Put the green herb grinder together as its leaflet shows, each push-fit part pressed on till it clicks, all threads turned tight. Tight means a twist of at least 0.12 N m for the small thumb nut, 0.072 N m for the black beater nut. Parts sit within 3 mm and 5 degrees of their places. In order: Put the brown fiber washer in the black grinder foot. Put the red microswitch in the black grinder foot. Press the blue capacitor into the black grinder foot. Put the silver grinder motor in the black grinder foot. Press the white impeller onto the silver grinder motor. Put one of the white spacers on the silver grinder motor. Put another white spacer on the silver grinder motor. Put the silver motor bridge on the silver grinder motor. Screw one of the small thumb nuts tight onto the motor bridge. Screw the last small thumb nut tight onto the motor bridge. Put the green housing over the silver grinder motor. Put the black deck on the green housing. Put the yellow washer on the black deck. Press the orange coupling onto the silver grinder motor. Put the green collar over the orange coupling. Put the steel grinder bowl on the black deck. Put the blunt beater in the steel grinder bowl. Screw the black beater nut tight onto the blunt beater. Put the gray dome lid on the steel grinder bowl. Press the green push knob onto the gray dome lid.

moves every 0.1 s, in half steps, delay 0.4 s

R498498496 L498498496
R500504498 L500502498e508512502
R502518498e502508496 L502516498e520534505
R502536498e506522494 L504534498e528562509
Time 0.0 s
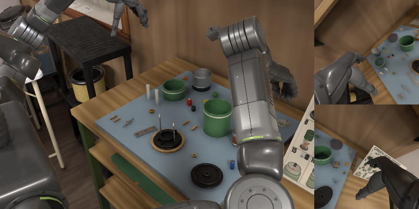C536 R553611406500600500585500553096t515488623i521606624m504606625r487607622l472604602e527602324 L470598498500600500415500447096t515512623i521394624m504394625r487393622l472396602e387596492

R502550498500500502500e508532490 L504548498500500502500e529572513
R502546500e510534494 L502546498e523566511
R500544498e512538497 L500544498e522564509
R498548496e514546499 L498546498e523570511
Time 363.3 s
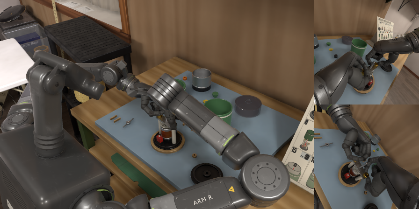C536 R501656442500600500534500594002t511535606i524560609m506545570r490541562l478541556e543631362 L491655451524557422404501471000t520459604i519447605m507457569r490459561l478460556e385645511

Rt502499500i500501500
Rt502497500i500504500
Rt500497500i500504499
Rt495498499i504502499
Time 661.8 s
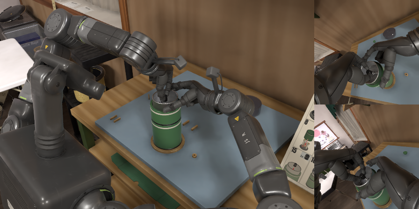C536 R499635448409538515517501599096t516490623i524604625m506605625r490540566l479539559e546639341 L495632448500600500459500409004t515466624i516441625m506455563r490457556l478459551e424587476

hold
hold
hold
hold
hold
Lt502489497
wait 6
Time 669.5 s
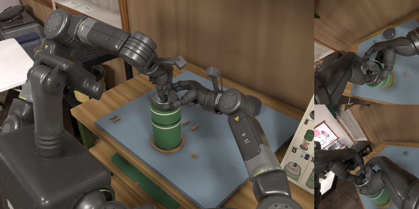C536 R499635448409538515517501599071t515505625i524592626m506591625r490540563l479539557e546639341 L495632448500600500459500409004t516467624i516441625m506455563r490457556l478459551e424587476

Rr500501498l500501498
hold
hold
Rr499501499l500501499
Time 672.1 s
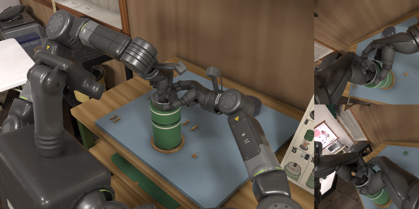C536 R498635448409538515517501599071t515505624i524591625m506590625r490542556l478542551e546639341 L495636448500600500459500409004t516466624i516440625m506455563r490457556l478459551e425589477

hold
L496498500i500499499
Lt500495500i500501500m500501511r500503510l501502508
Lt500495500i499500500
Lt500495500i499500500
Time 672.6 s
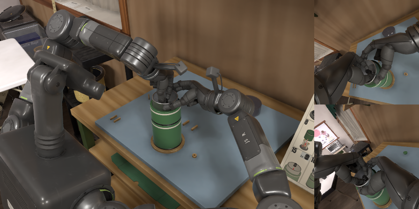C536 R499635448409538515517501599071t515504624i524591625m506590625r490542556l478542551e546639341 L495635448500600500459500409007t515468624i516437626m506455563r490457556l478459551e425588477

Lt500496500l500500502
Lt500497499i501505499
Lt500493498i501510498m500500498r500499498l500500498
Lt501491497i502511497m500500497r500500497
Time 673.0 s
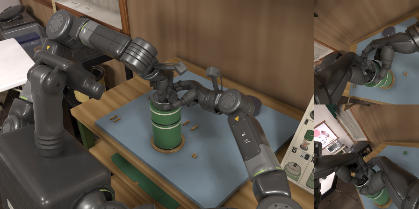C536 R499635448409538515517501599071t515505624i524591625m506590625r490542556l478542551e546639341 L495635448500600500459500409004t515465624i515436626m507456573r490460565l479461558e425588477

Lm500500497r500500497l501500497
Lt501490497i502510497m500500497r500500497
Lm500500497r500500497l501499498
Li501510497m500500497r500500497l500500498
hold
Lm500500497r500499497l500500498
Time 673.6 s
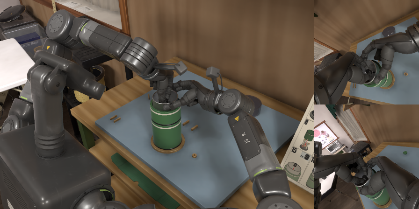C536 R499635448409538515517501599071t515505624i524591625m506590625r490542556l478542551e546639341 L495635448500600500459500409002t516464624i516438625m507456571r490460563l479461556e425588477

hold
Lm500500497r500499498l500499498
hold
Lm500499498r499499499l500499499
hold
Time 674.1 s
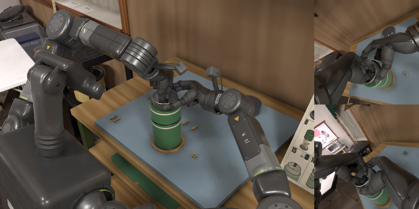C536 R499635448409538515517501599071t515505624i524591625m506590625r490542556l478542551e546639341 L495635448500600500459500409002t515464624i515438625m507456566r490459558l479460553e425588477

hold
Lm500500499r500499499l500499499
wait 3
Lt501495498i501505498m500500501r500500501l500500501
Lt500504500i500496500m500500502r500501502l500501502
Rt502520499m500492499r500501500 Lt500505500i500495500m500500503r500501503
Lm500500503l501501502
Lt501502500i499498500r500500502
Lm500500502l501500501
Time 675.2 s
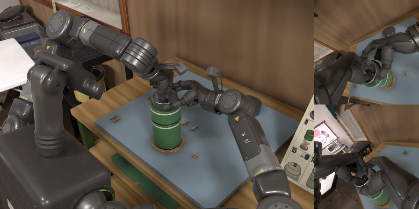C536 R499635448409538515517501599071t515505624i524591625m506590625r490542556l478542551e546639341 L495635448500600500459500409004t516465624i516437625m507455564r490458557l478458552e425588477

Lt502499500i500502500r500500502l500500501
Lt501494499i501506499m500500502l500500501
Lt500489498i501512498l500500501
Lt500486497i502514497
Lt497489497r500500501
Lt497489497i502512497
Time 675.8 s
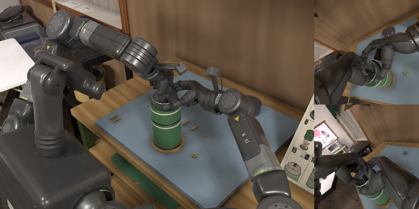C536 R499635448409538515517501599071t515505624i524591625m506590625r490543556l478542551e546639341 L495635448500600500459500409009t517468624i515434625m507455567r490459561l478459554e425588477

Lt497488497i503512497m500500501
Li503513496l500500501
Lt498487497i504513496
Lt498486497
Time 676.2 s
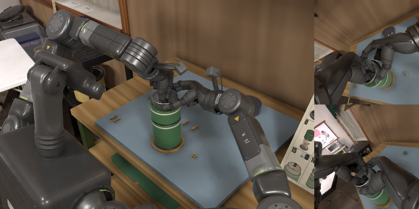C536 R499635448409538515517501599071t515505624i524591625m506590625r490543556l478542551e546639341 L495635448500600500459500409003t516464624i516438625m507455568r490459561l478459555e425588477

Lt499485497i503513496
Li501513496l501500500
Lt502486497i500513496
Lt496498499i502501500
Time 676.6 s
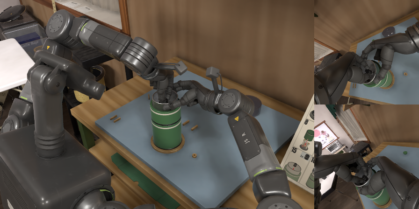C536 R499635448409538516517500599071t516505624i524591625m506590625r490543556l478542551e546639341 L495635448500600500459500409002t513464625i519439626m507455569r490459562l478459556e425588477

Lt495501500i505498500
hold
Lt500504500i500496500
Lt507506500i494494500
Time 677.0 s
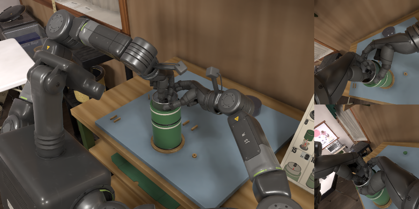C536 R498635448409538516517500599071t516505624i524591625m506590625r490543556l478542551e546639341 L495635448500600500459500409000t507461625i524442626m507455569r490459562l479459556e425588477

R498498500 Lt512506499i489494500
Lt512505499i490496500
Lt507499499i494502499
Lt503492498i499509498
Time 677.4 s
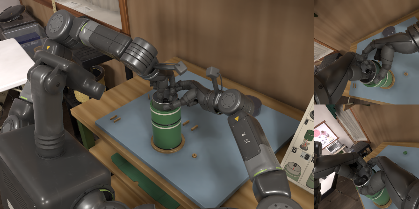C536 R499635448409538515517501599071t516505624i524591625m506590625r490543556l478542551e546639341 L495635448500600500459500409002t504463625i527438626m507455569r490459562l479459556e425588477

Lt501486497i501514497
Lt498488497i502513497
Lt497489497
Lt497489497i502512497
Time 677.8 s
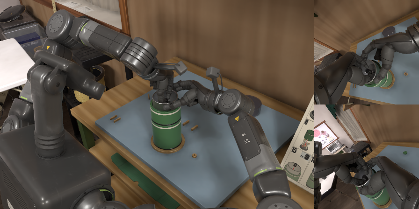C536 R499635448409538515517500599071t516505624i524591625m506590625r490543556l478542551e546639341 L495635448500600500459500409009t516468624i516434625m507455569r490459562l479459556e425588477

Lt498488497i503513496
Lt498487497
Li503513496
Lt500486497i503513496
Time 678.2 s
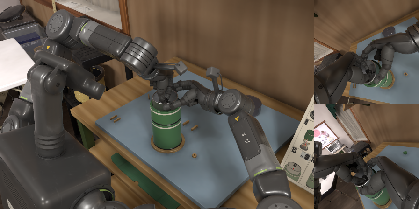C536 R499635448409538515517500599071t516505624i524591625m506590625r490543556l478542551e546639341 L495635448500600500459500409002t515464624i516438625m507455569r490459562l479459556e425588477

Lt500486497i502514496
Lt501486497
Lt497498500i502502500
Lt496500500i504500500
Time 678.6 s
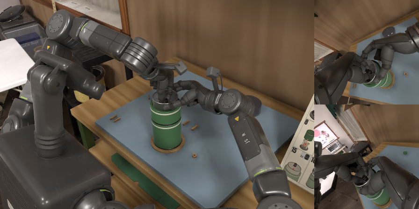C536 R499635448409538515517500599071t516505624i524591625m506590625r490543556l478542551e546639341 L495635448500600500459500409001t511463625i519439626m507455569r490459562l479459556e425588477

Lt495501500i505498500
Lt498503499i502497499
Lt504505500i496494500
Lt510507500i490494500
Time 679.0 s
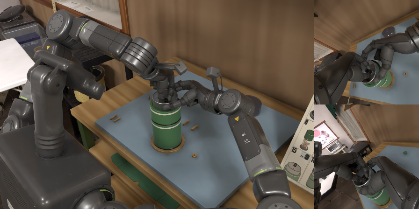C536 R499635448409538516517500599071t516505624i524591625m506590625r490543556l478542551e546639341 L495635448500600500459500409000t506461625i524441626m507455569r490459562l479459556e425588477

Lt512505500i488495500
Lt509501499i492500500
Lt505494498i497506499
Lt502488498i501512498
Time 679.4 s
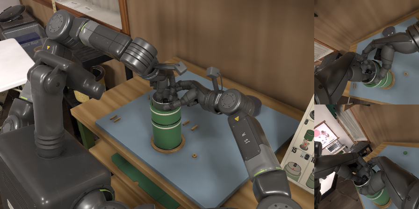C536 R499635448409538515517500599071t516505624i524591625m506590625r490543556l478542551e546639341 L495635448500600500459500409004t505465625i525437625m507455569r490459562l479459556e425588477

Lt501487497i502514497
Rt500519499i498490501m501492500 Lt498489497
hold
Lt497488497i503513496
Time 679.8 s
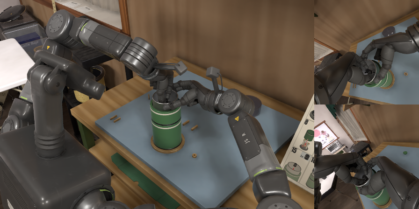C536 R499635448409538515517500599071t516505624i524591625m506590625r490543556l478542551e546639341 L495635448500600500459500409006t516466624i515436625m507455569r490459562l479459556e425588477

Li504513496
Lt497487497i504513496
Lt499486497i504514496
Lt500486497
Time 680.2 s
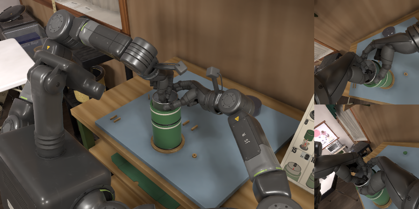C536 R499635448409538516517500599071t515505624i523592626m507590625r490543556l478542551e546639341 L495635448500600500459500409002t515464624i516438626m507455569r490459562l479459556e425588477

Li501514496
Lt503486497
Lt497499500i503501500
Lt495502500i504498500
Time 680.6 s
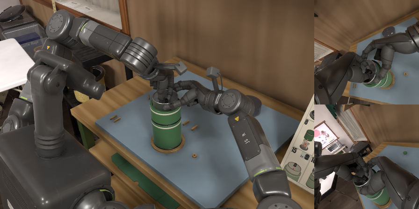C536 R499635448409538516517500599071t515505624i523592626m507590625r490543556l478542551e546639341 L495635448500600500459500409000t508461625i522440626m507455569r490459562l479459556e425588477

Lt497503500i504497500
Lt502505500i499495500
Lt508507500i493494500
Lt512506500i488495500
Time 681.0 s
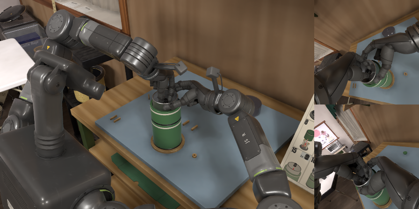C536 R499635448409538516517500599071t515505624i523592626m507590625r490543556l478542551e546639341 L495635448500600500459500409000t504461625i526441626m507455569r490459562l479459556e425588477

Lt511503499
Lt506497499i495503499
Lt502490498i499510498
Lt501486497i501514497
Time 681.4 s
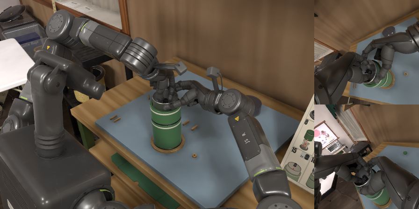C536 R499635448409538516517501599071t515505624i523592626m507590625r490543556l478542551e546639341 L495635448500600500459500409008t510467625i520435626m507455569r490459562l479459556e425588477

Lt498489497i502513497
hold
Lt498489497i503513496
Lt497488497i503513496
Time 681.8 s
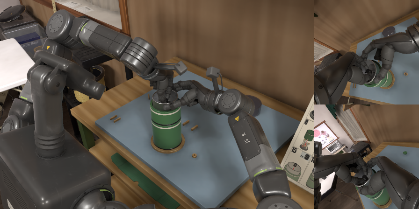C536 R499635448409538516517501599071t515505624i523592626m507590625r490543556l478542551e546639341 L495635448500600500459500409003t516464624i515437625m507455569r490459562l479459556e425588477

Lt498487497i504513496
Lt498486497
Li503514496
Lt501486497
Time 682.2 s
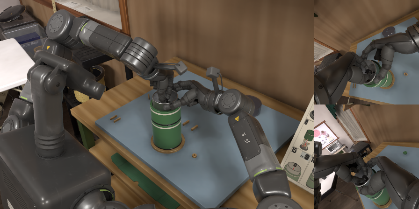C536 R499635448409538516517501599071t515505624i523592626m507590625r490543556l478542551e546639341 L495635448500600500459500409002t514464624i516438626m507455569r490459562l479459556e425588477

Lt502486497i501514496
Rt501519499i500489500m499491499 Lt497498500i502502500
Lt496501500i504499500
Lt496502500i504497500
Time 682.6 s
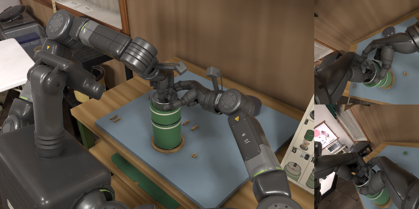C536 R499635448409538516517500599071t515505624i523592626m507590625r490543556l478542551e546639341 L495635448500600500459500409000t508462625i522440626m507455569r490459562l479459556e425588477

Lt499504499i501496499
Lt505506500i495494500
Lt511507500i489494500
Lt513505500i489496500
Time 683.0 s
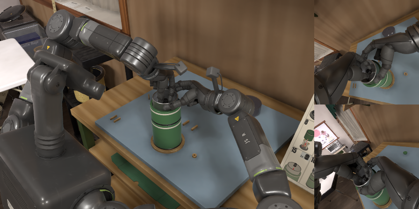C536 R499635448409538515517501599071t515505624i524591625m506590625r490543556l478542551e546639341 L495635448500600500459500409000t503461625i527441626m507455569r490459562l479459556e425588477

Lt508500499i493501499
Lt504493499i498507499
Lt501487498i501513498
Lt501487497i502514497
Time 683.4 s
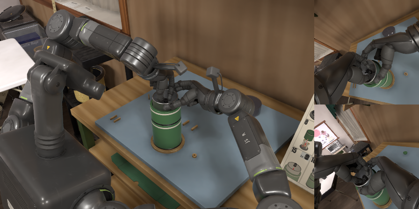C536 R499635448409538515517501599071t515505624i524591625m506590625r490543556l478542551e546639341 L495635448500600500459500409008t511467625i520434626m507455569r490459562l479459556e425588477

Lt497489497
hold
Lt497488496i503513496
Li504513496
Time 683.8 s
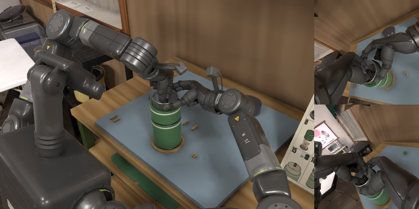C536 R499635448409538515517501599071t515505624i524591625m506590625r490543556l478542551e546639341 L495635448500600500459500409003t517464625i515438625m507455569r490459562l479459556e425588477

Lt498487496i504513496
Lt499486497i503514496
Lt500486497i502514496
Lt501486497
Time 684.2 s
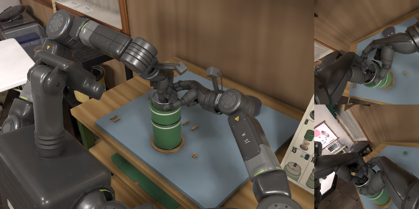C536 R499635448409538515517501599071t515505624i524591625m506590625r490543556l478542551e546639341 L495635448500600500459500409002t513463624i518438626m507455569r490459562l479459556e425588477

Lt503486497i500513496
Lt496499500i503500500
Lt495502500i505498500
Lt497503500i503496500
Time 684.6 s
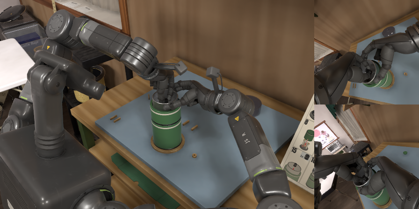C536 R499635448409538515517501599071t515505624i524591625m506590625r490543556l478542551e546639341 L495635448500600500459500409000t507461624i523441626m507455569r490459562l479459556e425588477

Lt503505500i498495500
Lt509507500i491494500
Lt512506500i488495500
Lt510502500i491499500
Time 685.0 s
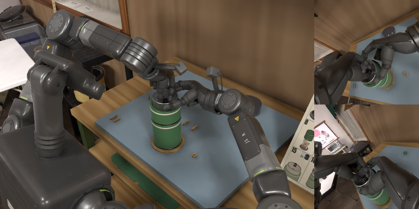C536 R499635448409538515517501599071t515505624i524591625m506590625r490543556l478542551e546639341 L495635448500600500459500409000t503462625i528440625m507455569r490459562l479459556e425588477

Lt505496499i496504499
Lt502489498i500511498
Lt501486497i502514497
Lt498489497i502513497
